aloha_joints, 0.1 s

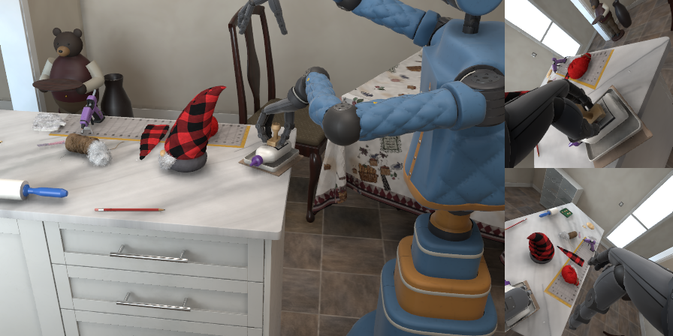R joints 110 20 -70 79 68 -98 55, 591 -91 1271, 0 0 -100, 100 0 0, 96, tips 17 -13 122, 29 106 124, 6 107 125, -18 107 121. L joints 87 21 -89 103 44 -78 56, 538 21 988, 11 19 -98, -89 45 -1, 28, tips 17 -24 124, 26 -69 125, 6 -69 125, -14 -63 121. Torso joints 384. Camera 414 1531 1715, 11 -87 -48, -99 -13 1
[1.512, 0.362, -1.558, 1.797, 0.774, -1.362, 0.970, 0.30, 0.017, -0.024, 0.124, 0.026, -0.069, 0.125, 0.006, -0.069, 0.125, -0.014, -0.063, 0.121, 1.926, 0.343, -1.215, 1.384, 1.187, -1.718, 0.952, 1.00, 0.017, -0.013, 0.122, 0.029, 0.106, 0.124, 0.006, 0.107, 0.125, -0.018, 0.107, 0.121, 0.384]

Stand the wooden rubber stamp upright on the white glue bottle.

[1.511, 0.360, -1.558, 1.795, 0.773, -1.361, 0.970, 0.46, 0.017, -0.015, 0.124, 0.027, -0.078, 0.125, 0.006, -0.078, 0.125, -0.015, -0.074, 0.121, 1.926, 0.343, -1.215, 1.385, 1.187, -1.718, 0.952, 1.00, 0.017, -0.013, 0.122, 0.029, 0.106, 0.124, 0.006, 0.107, 0.125, -0.018, 0.107, 0.121, 0.384]
